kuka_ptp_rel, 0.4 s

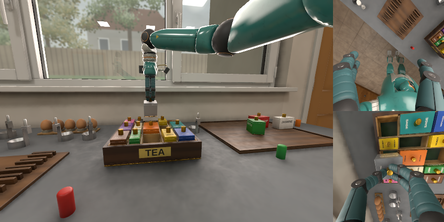R joints 98 73 -59 67 -93 98 55, 604 -416 179, 7 -4 -100, -78 62 -8, 3, tips 0 -11 145, 12 9 146, -12 10 146. L joints 141 58 -76 75 -62 115 -34, 486 145 416, 0 0 -100, 0 -100 0, 126, tips 0 75 145, 12 -74 147, -12 -74 147. Torso joints 417. Base. Head -46 9. Camera 165 -67 207, 69 -71 -16, -72 -70 0

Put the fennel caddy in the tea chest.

R: PTP_REL {A1 -2.51, A2 -0.65, A3 -0.33, A4 -0.12, A5 0.03, A6 -2.16, A7 0.35}
R: GRIP(0.0)
L: PTP_REL {A1 0.00, A2 0.05, A3 0.01, A4 0.06, A5 0.02, A6 0.00, A7 0.02}
